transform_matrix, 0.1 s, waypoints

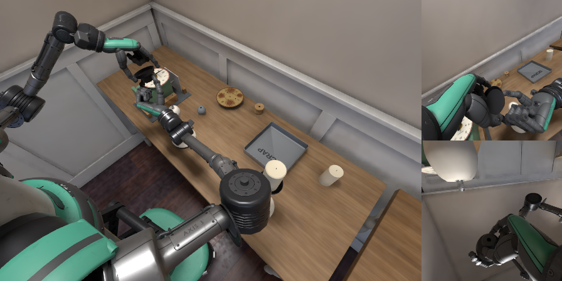R 499 106 366, 61 47 63, -36 88 -31, 19, tips 18 24 124, 17 70 125, 6 45 63, -10 43 56, -22 42 51. L 505 117 390, 0 -31 -95, -91 40 -13, 46, tips 15 -9 124, 15 -97 126, 6 -43 74, -10 -40 66, -22 -39 60. Base. Camera 174 -375 794, 42 33 -84, 51 -86 -8
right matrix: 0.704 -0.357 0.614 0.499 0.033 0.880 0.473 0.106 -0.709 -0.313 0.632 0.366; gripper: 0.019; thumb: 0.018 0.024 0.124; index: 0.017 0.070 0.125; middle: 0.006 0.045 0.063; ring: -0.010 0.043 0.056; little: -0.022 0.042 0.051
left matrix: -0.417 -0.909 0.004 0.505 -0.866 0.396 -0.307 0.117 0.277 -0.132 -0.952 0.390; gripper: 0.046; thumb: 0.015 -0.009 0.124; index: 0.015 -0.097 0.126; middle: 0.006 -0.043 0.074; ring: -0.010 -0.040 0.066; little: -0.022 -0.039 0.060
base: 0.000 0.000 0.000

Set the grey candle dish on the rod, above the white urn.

right matrix: 0.708 -0.357 0.610 0.498 0.034 0.879 0.476 0.107 -0.706 -0.316 0.634 0.366; gripper: 0.003; thumb: 0.018 0.048 0.117; index: 0.019 0.045 0.117; middle: 0.006 0.045 0.062; little: -0.021 0.041 0.051
left matrix: -0.417 -0.909 0.005 0.505 -0.866 0.395 -0.307 0.117 0.277 -0.132 -0.952 0.390; gripper: 0.025; thumb: 0.016 -0.027 0.123; index: 0.015 -0.078 0.127; middle: 0.006 -0.043 0.072; ring: -0.010 -0.040 0.063; little: -0.021 -0.039 0.057
base: 0.000 0.001 0.000
